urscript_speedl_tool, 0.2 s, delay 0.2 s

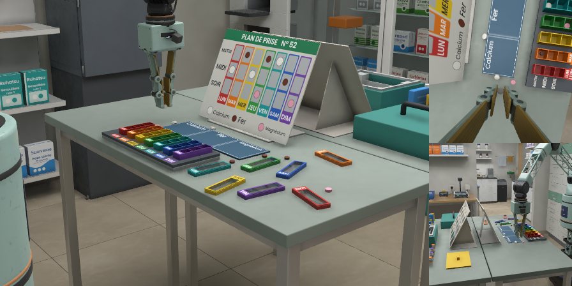R -163 467 1939, 1 100 2, -79 2 -61, 18. Base. Camera 546, 0 30 95, 100 1 0

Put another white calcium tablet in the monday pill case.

speedl(in_tool([0.106, 0.204, 0.002, 0.00, 0.00, 0.00]), a=5)
rq_move(231)
set_base([0.000, 0.000, 0.00])
